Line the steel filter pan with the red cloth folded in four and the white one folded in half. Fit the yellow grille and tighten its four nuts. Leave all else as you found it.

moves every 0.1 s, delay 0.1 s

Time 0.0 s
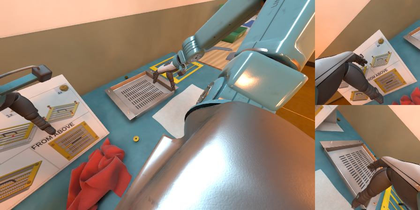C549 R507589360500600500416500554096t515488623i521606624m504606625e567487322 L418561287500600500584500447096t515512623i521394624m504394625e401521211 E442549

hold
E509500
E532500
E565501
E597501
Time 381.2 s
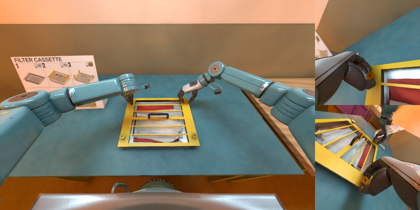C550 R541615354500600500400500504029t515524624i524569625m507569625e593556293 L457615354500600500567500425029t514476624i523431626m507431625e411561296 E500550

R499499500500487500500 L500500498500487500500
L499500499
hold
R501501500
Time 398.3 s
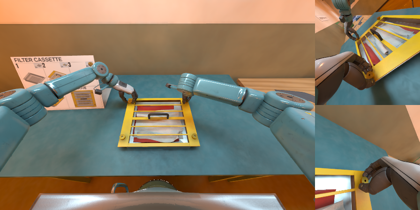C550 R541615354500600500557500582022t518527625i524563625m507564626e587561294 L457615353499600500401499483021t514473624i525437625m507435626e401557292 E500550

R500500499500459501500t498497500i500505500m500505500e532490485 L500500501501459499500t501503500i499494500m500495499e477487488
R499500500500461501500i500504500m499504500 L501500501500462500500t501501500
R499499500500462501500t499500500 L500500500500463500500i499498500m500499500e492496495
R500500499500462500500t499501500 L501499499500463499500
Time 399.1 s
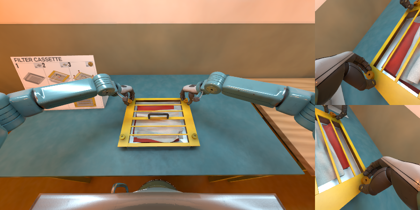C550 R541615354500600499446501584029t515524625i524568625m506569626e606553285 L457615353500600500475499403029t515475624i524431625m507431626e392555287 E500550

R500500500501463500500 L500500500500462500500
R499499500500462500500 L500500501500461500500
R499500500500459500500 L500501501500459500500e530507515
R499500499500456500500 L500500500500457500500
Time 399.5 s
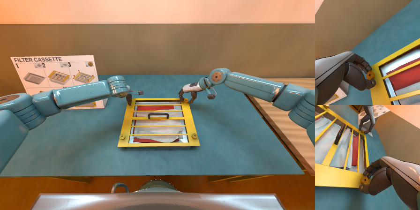C550 R541615354501600500410501543029t515525625i524568625m506569626e603553287 L457615354500600500532500405029t515475624i524431625m507431626e400559291 E500550

R500501499500452500500 L500500500500454501500
R499500499500453501500 L500500499500454501500
R499500499500470501500 L500501499500470501500
hold
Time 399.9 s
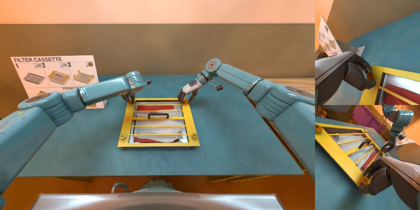C550 R541615353499600500402499480029t515525625i524568625m506569626e588556295 L457615353500600500583500444029t515475624i524431625m507431626e416563297 E500550

R501499500
R500499500500500499500
hold
hold
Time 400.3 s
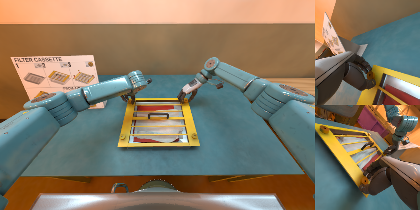C550 R541615353499600500403499476029t515525625i524568625m506569626e584556297 L457615353499600500585501447029t515475624i524431625m507431626e419564297 E500550

hold
Rt500506500i500495500m500494500 Lt500495500i500505500m500506500
hold
Rt500503500i500495500m500494500 Lt500495500i500506500m500506500
Rt500500499i500495500m500494499 Lt500501500i500506500m500506500
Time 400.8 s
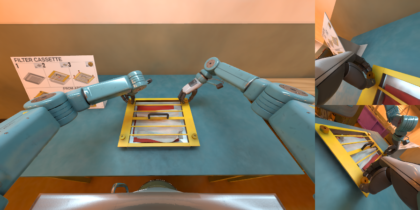C550 R541615353500600500403499476022t515527625i524564625m506564626e584556297 L457615353499600500584501446021t515473625i524436626m507436626e419564297 E500550

Ri500495500m500497499 Li500506500m500506500
Ri500495500m500499499 Lt501494499i499502499m499502499
Rt501510498i499498499m500497498 Lt501485496i499504498m499503497
Rt501517496i499496498m500494498 Lt502478494i498507497m499506496
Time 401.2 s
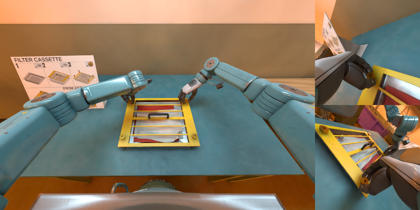C550 R541615353499600500403499476021t515526624i524560626m506562625e584556297 L457615354499600500585501447019t515473625i524438626m506440626e419564297 E500550

Rt501517496i499495498 Lt502479493i498509497m500508496
Rt501515496i499494498m500493498 Li498510497
R500501501500511500500 L499499501500511500500m500509497e489494499
R500501501500531499500 L499499501500531499500
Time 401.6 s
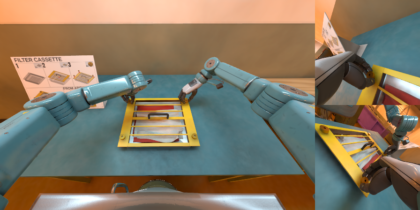C550 R541615354500600500402499478018t515528624i524561625m507562625e584556297 L457616353499600500584500445016t514470624i523438626m507439625e419564297 E500550

R500500500500544499500t502515496m499493497 L500499501500544499500
R501501500500546500500t502517495i498492497m499492496 L500500501500547500500e461490486
R501501501500544501500t502519494i498491497m499491496 L500500501500544500500
R501501501500541501500t502520494 L500499500500541500500
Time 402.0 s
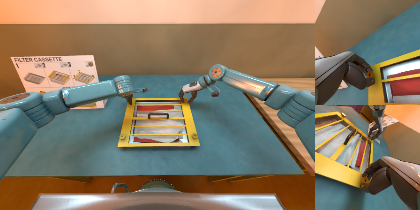C550 R541615354501600499407501538018t515529624i524561625m506561625e599556289 L457616354499600500537500407016t515471624i523438626m507440625e405560293 E500550

R501501500500539500500 L500500500500539500500
R501501500500538500500 L501500500500538499500
R501501500500539500500 L501500500499538499500e483488491
R501500500500540500500 L501500499499539500500
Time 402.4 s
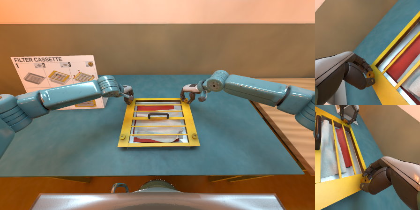C550 R541615354500600500442500582017t515529624i524561625m506561625e606552285 L457616354500600500480500402016t515470624i523438626m507440625e394557287 E500550

R501500501500540500500 L501500499499539500500e493483499
R501500501500539500500 L500500499500538500500
R501500500500538500500 L500500499500537500500
R501500500500538500500 L500500499500538500500
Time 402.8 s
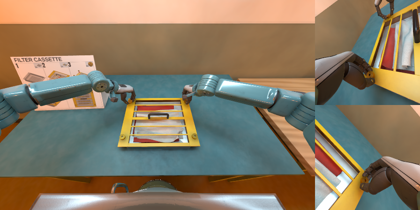C550 R541615354500600500496500600017t515529624i524561625m506561625e603555287 L457615354499600500431500428016t515470624i523437626m507440626e391551287 E500550

R501501500500538500500 L500500499500539500500
R501501500500540500500e471507515 L500500499499540500500
R501500500500545500500 L500500499499545500500t500481494i499512496
R501500499500543499500 L501500498500544500500
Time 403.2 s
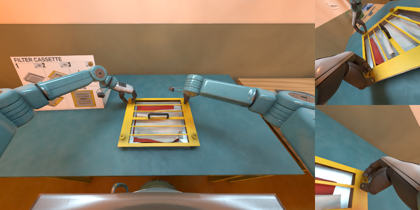C550 R541615354499600500552500586017t515529624i524561625m506561625e592559292 L457615354500600500403500477016t516470624i524437626m507440626e396554290 E500550

R501500499500526499500 L501499498500527500500
L500499498500510500500
hold
R501500499500500500500
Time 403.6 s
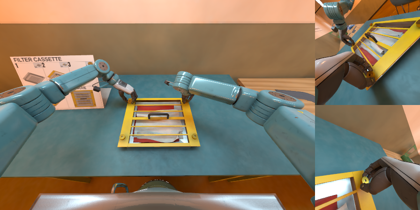C550 R541615354500600500576500565017t514529624i524561625m506562625e582561296 L457615353501600500400501510016t516470624i525438626m506440625e406556295 E500550

Rt502513497i499494498m500494498
R501500499499498500500t501503500i500499500m500498500
R501500499499496500500t500499500i500501500m500501500
R501501499500495500500t500499500i500502500m500501500
R501501499500488500500t500499500i500502500m500502500
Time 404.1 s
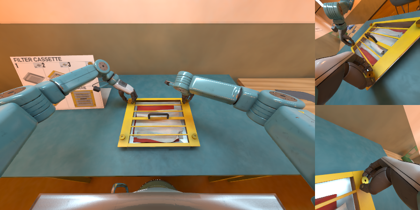C550 R541615354500600500574500567021t514527625i524562625m506563626e583561295 L457615353501600500400501510016t516470624i525438626m506440625e406556295 E500550

R500500500500470500500t500498500i500503500m500503500e526492491
R500499500500454500500t500496500i500505500m500505500 Lt498480494m500508496
R500499499500447501500t501497500
R499500499500445501500t501499500m500503500e538488480
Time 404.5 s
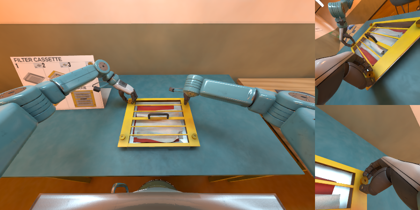C550 R541616354500600499534500594028t514524625i524566625m506567626e592559292 L457615353501600500400501510016t516470624i525438626m506440625e407556295 E500550

R499499499500445501500t501501500
R499499499500447501500i499501500e521482489
R499499499501454501500
R500498500501460501500
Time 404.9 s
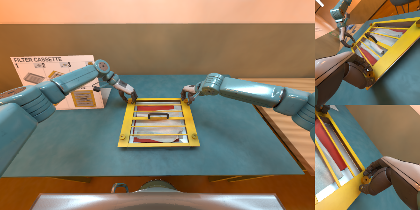C550 R541616353501600499458501591029t515524625i524568625m506569626e605553285 L457615353501600500400501510016t516470624i525438626m506440625e406556295 E500550

R500499501500467501500
R500498501501481501500
hold
hold
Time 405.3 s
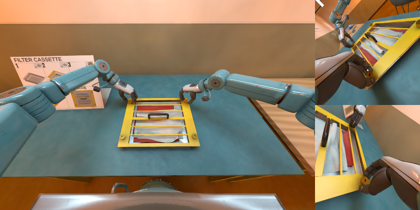C550 R541615354500600500427500569029t515524625i523569625m506569626e606551285 L457615353501600500400501510016t516470624i525438626m506440625e407556295 E500550

hold
Rt500505500i500496500m500495500
Rt500506500i500495500m500494500
Rt500506500i500495500m500494500 Lt497480493
Rt500501500i500495500m500494500
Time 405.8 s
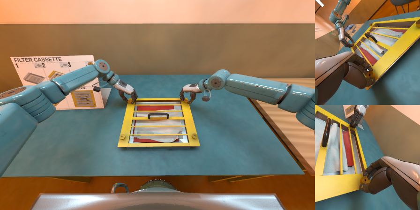C550 R541615354500600500428500569022t515528625i523565626m506564626e606551285 L457615353501600500400501510016t516470624i525438626m506440625e407556295 E500550

Ri500495500m500499500
Rt501507498i500497499m500497498
Rt502517496i499495498m500494497
Rt502521494i499493497m500492496
Rt502517495i499494498m499493497
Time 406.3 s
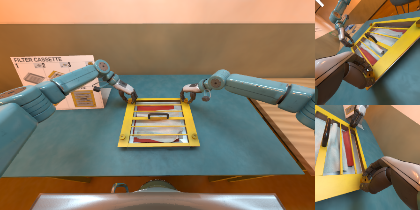C550 R541615354500600500428500569018t515530625i524563625m507562625e606551285 L457615353501600500400501510016t515470624i525438626m506440625e406556295 E500550

Ri499493498m499493497
R499500500500503500500
R499500500500510500500
R499499500500516500500t503518494i499492497m500492496
R500499500500519500500t504521493i498491497m500491496e501496500
